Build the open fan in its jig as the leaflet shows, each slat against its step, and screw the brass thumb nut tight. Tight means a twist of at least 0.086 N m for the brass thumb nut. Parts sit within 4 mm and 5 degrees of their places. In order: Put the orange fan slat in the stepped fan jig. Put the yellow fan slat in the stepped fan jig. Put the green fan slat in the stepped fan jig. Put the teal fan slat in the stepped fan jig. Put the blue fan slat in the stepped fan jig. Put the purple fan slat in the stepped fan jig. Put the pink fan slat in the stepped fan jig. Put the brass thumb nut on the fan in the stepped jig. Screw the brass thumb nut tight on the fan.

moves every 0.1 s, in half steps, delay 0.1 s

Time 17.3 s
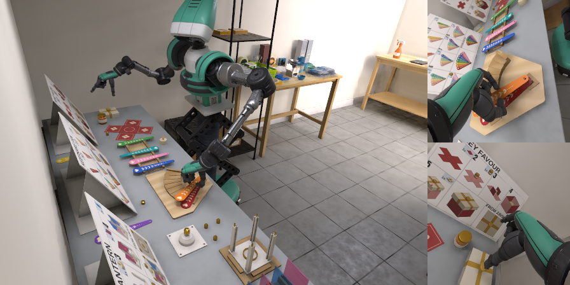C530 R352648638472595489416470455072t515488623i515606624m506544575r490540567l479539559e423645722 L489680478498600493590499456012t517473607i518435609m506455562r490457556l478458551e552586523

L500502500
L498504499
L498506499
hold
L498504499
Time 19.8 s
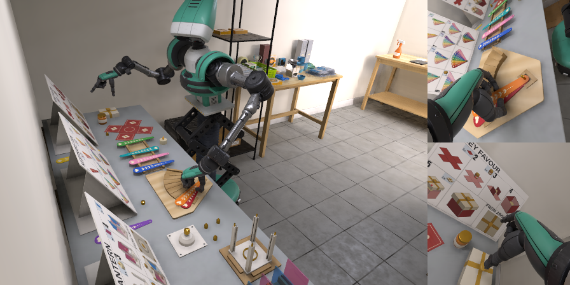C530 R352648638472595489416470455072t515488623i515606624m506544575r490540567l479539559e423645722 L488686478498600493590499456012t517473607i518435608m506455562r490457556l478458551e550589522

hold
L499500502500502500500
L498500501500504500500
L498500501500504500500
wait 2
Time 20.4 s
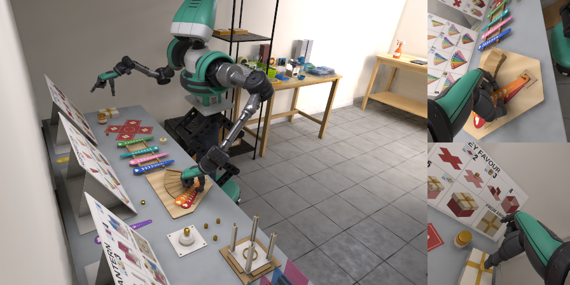C530 R352648638472595489416470455072t515488623i515606624m506544575r490540567l479539559e423645722 L488686479498600493589499454012t517473607i518435608m506455562r490457556l478458551e550590521

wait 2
Lt500491496i501509496
Lt500497499i500504499
Lt500501500i500499500
L500498500
Lt500502500i500497500
Lt500505500i500494500m500501503r500501502l500501501
L500500500t500504499m500502507r501504503l500500503
Lt500502499i499496499m500501509r500501505l500501503
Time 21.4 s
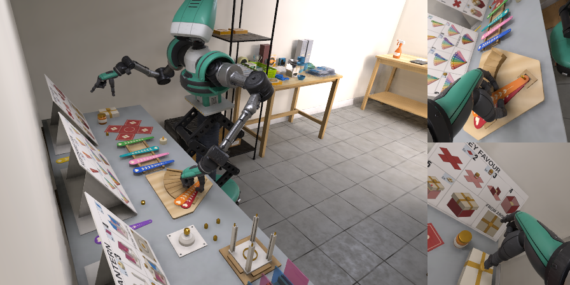C530 R352648638472595489416470455072t515488623i515606624m506544575r490540567l479539559e423645722 L488686479498600493589499454018t517477607i517431609m506456564r490458557l478459552e550589521

Lr500501503l501502506
Lm500499505r500499505
Lm500500503r500501505l500500503
L500496500l500500502
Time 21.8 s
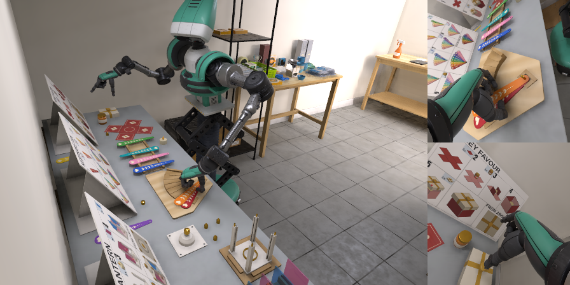C530 R352648638472595489416470455072t515488623i515606624m506544575r490540567l479539559e423645722 L488686479498600493589499454020t517478606i517428608m506456573r490459562l478461558e550590521

L500494500r500500502
L500486500r500500501
L500478500r500500501
L500470500l501500501
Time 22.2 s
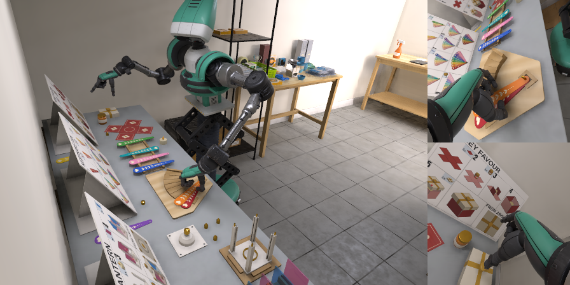C530 R352648638472595489416470455072t515488623i515606624m506544575r490540567l479539559e423645722 L488684479498600493589499454020t517478606i517428608m506457574r490460565l478461559e550588522

L500470500i500501500
L500480500
L500492500
hold
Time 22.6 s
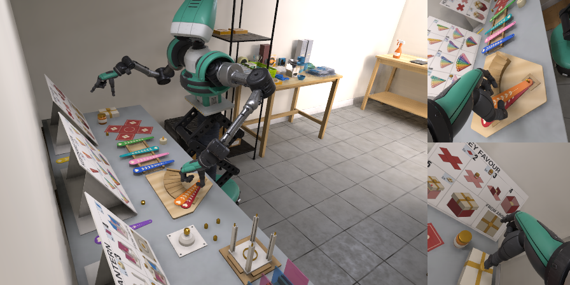C530 R352648638472595489416470455072t515488623i515606624m506544575r490540567l479539559e423645722 L488679479498600493589499454019t517478606i517429608m506457574r490460566l479461560e552587523

hold
L501490498t501495500i501505500
L501480490
L503466461496500501500t500496500i500505500
L500456435489500503500t500498500i500505500
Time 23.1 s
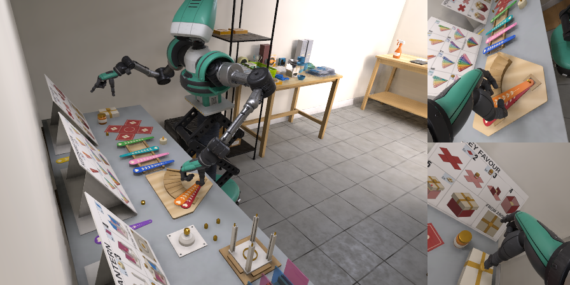C530 R352648638472595489416470455072t515488623i515606624m506544575r490540567l479539559e423645722 L488677477498600492589499454013t518473606i518433608m506457574r490460566l479461560e552586523

L476456431478500504500i501505500
L446462449473500507500t500498500i501505500
L416470495474500509500t500497500i501505500
L399480540482500512500t500496500i500505500
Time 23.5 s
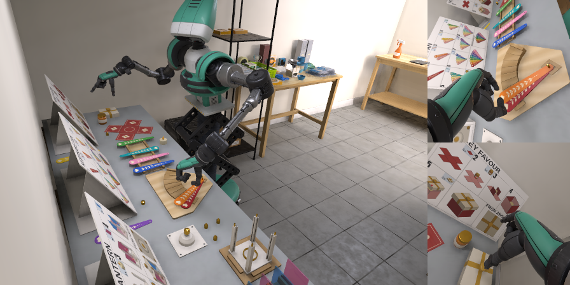C530 R352648638472595489416470455072t515488623i515606624m506544575r490540567l479539559e423645722 L480668464493597477589495454008t517471607i518439608m506457574r490460566l479461560e550588522

L393486567493502510500t500496500i500504500
L397490577500502508500t500496500
L398492579504502509500t500496500
L400494582505502510500t500496500
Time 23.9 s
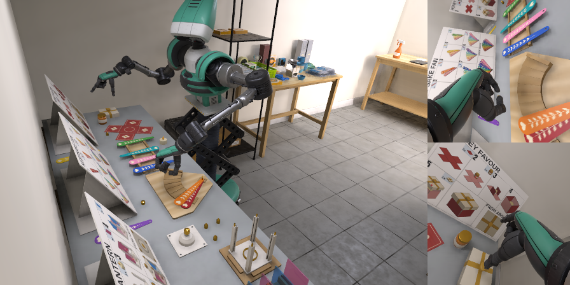C530 R352648638472595489416470455072t515488623i515606624m506544575r490540567l479539559e423645722 L458665478487595473589499454001t517466607i519443608m506457574r490460566l479461560e548589521

L402496582506500508500t500497500
L403496585508500509500t500499498i500503498l500500499
L404496587509492511500t500500499i500501500l500501500
L404496587511482513500t500499499i500502499
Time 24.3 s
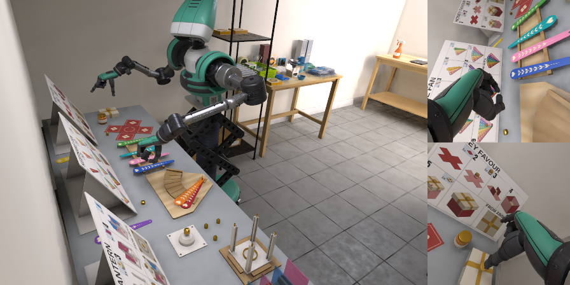C530 R352648638472595489416470455072t515488623i515606624m506544575r490540567l479539559e423645722 L437664496481596478589506454000t517463606i519445607m506457574r490460566l479461559e541595517

L403498585513472514500t501496498i501504498m500500498r500500497l500500498
L404500583515468515500t500501500i500501500m500500501r500500499l500499500
L404502583516464515500t500500501i500498501m500500501r500500501
L405504579516462515500l500500501
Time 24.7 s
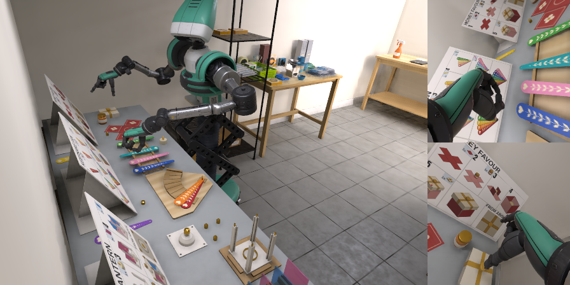C530 R352648638472595489416470455072t515488623i515606624m506544575r490540567l479539559e423645722 L417664514476596482595519474000t518462605i519446607m506457574r490460565l478461559e531607514

L403504576516458515500r500500501
L401506576517456513500
L396512572520456502500e382594527
L391518567524456490500e357580540
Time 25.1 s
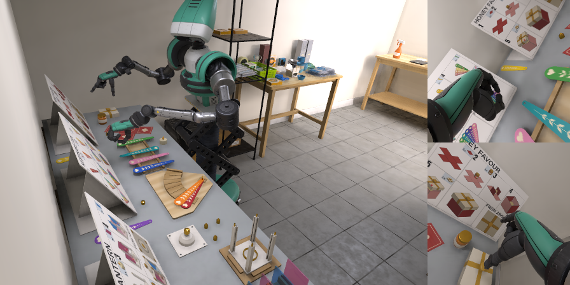C530 R352648638472595489416470455072t515488623i515606624m506544575r490540567l479539559e423645722 L396665531472595488596529506000t518462606i519444608m506457574r490460566l478461559e511626516

L387530555522458475500
L390546543520462466500
L407556527515468469500
L434564512509476477500
